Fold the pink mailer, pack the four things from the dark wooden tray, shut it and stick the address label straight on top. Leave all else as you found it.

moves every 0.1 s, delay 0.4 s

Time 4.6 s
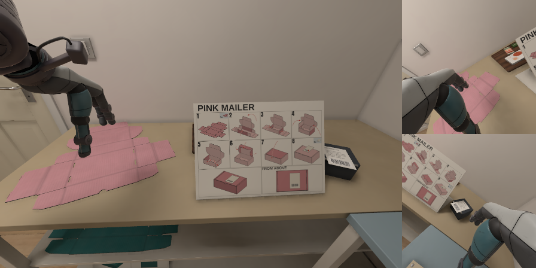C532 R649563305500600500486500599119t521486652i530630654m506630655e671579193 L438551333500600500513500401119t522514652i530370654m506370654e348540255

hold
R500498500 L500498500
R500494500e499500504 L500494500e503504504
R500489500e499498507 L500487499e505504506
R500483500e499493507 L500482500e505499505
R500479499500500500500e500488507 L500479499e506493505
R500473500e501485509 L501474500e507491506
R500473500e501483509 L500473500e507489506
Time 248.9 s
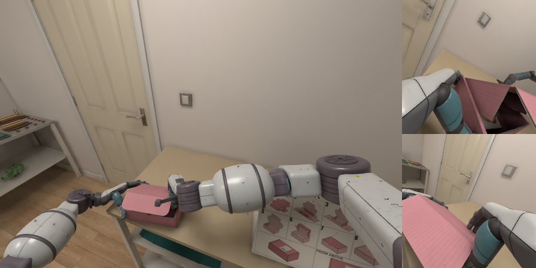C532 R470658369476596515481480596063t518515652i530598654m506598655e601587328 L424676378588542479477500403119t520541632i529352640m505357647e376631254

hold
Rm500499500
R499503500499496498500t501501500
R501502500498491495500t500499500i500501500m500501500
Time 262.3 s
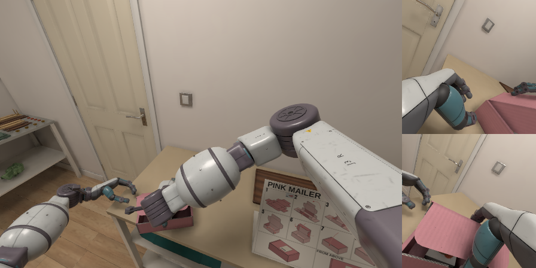C532 R468657359499598518504482598119t519470645i530625654m506628652e568556342 L412672381588542479477500403037t521471653i530413654m506414654e375626259

Rt508504504
Rt507506504
Rt505506504
Rt500504502
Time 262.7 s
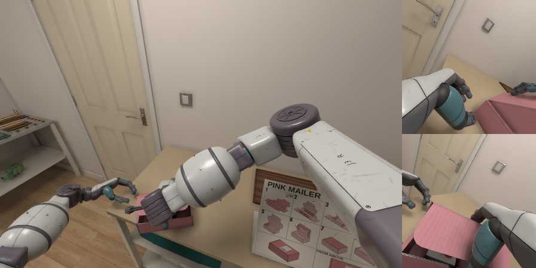C532 R468657359499598518504482598119t514461638i530625653m506628652e568556342 L412672381588542479477500403037t521471653i530413654m506414654e375626259

R500500500498501500500t495505502
R500498501494501499500t492504501
R500497501489500499500
R500496502487500499500e507491500
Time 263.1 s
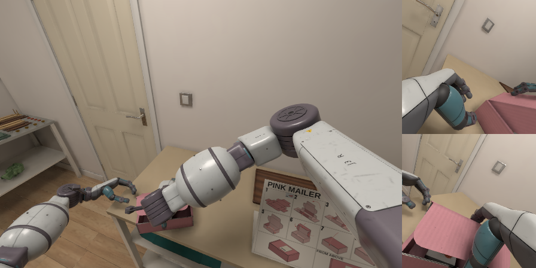C532 R468657359499598518504482598119t521468644i530625653m506628652e568557342 L412672381588542479477500403037t521471653i530413654m506414654e375626259

R500496502487500498500t502494497e505490500
R500496502487500498500t504494497e504492500
R500496502487500498500t502494497
R500497502487500498500
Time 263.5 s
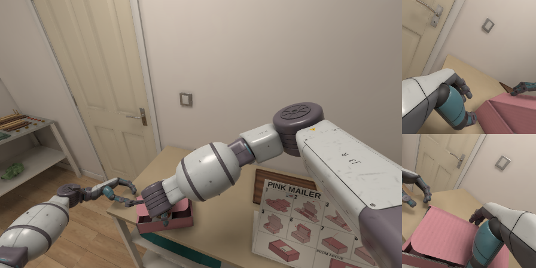C532 R468656359501600505504495600119t514472645i530625653m506628652e570554342 L412672381588542479477500403037t521471653i530413654m506414654e375626259

R500497503491500499500
Rt499499499
hold
hold
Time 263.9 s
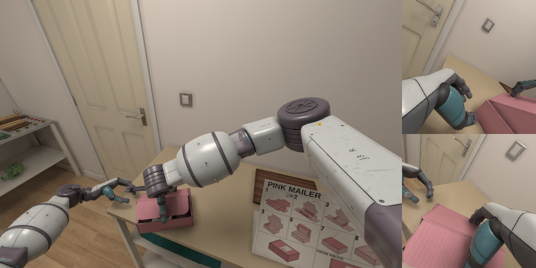C532 R468654359504599490504510599119t516466642i530625653m506628652e571552342 L412672381588542479477500403037t521471653i530413654m506414654e376626259

R500500500
hold
hold
hold
hold
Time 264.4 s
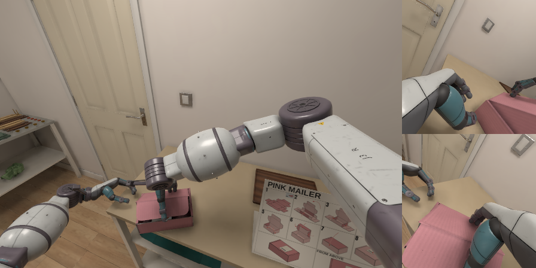C532 R468653359504599484504515599119t515464641i530625653m506628652e571551342 L412672381588542479477500403037t521471653i530413654m506414654e375626259

R500501500499500500500
R500501500497501500500
R500500500494501499500
R500499501493500499500
R500499502493500499500
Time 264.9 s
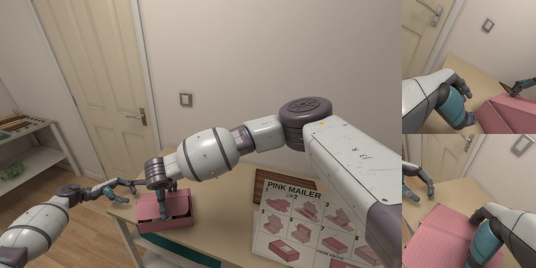C532 R468653359504599484504516599119t515464641i530625653m506628652e571551342 L412672381588542479477500403037t521471653i530413654m506414654e375626259

R500499501494500500500
hold
R500501500
hold
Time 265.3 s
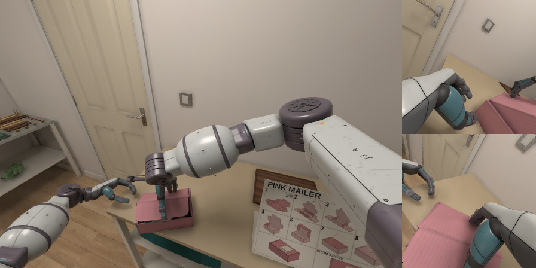C532 R468653359505597477505522597119t515464641i530625653m506628652e571551342 L412672381588542479477500403037t521471653i530413654m506414654e375626259

hold
Rt501504503
Rt502516509
Rt502519509
Rt502518507
Rt502513504
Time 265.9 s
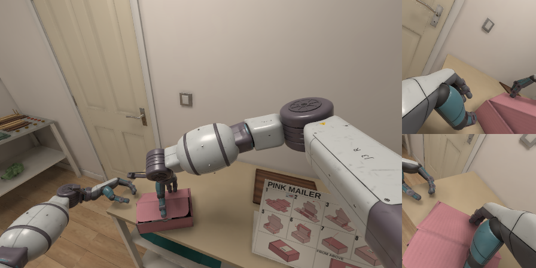C532 R468652360505596474505526597119t515465641i530625653m506628652e572551342 L412672381588542479477500403037t521471653i530413654m506414654e375626259

Rt501506502
Rt501507502
hold
hold
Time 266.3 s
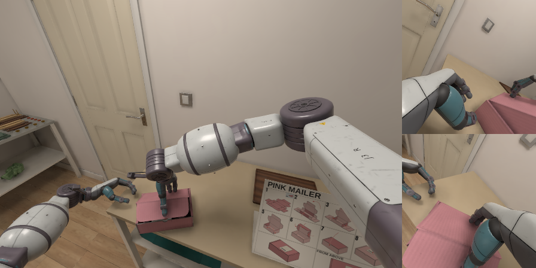C532 R468652360505596474505526597119t518485651i530625653m506628652e572551342 L412672381588542479477500403037t521471653i530413654m506414654e375626259

R500503500500500501500t503501501i500492501m499491503
R500503501502500501500i500489501m499488502
R500504501503500501500t502500500i500487501m500485502
R500503501503500502500t501500500i500493500m500487501
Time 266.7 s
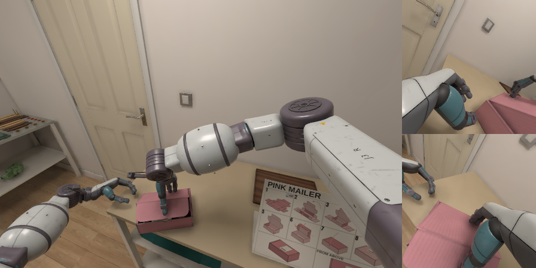C532 R468652360505596474505526597115t519492653i530625653m506628652e572551342 L412672381588542479477500403037t521471653i530413654m506414654e375626259

R501504501503500502500i500495500m500494501
R501504501503500502500m500495500
R501504501503500502500m500495500e503500500
R501504501503500502500t500509502i500495500m500498500
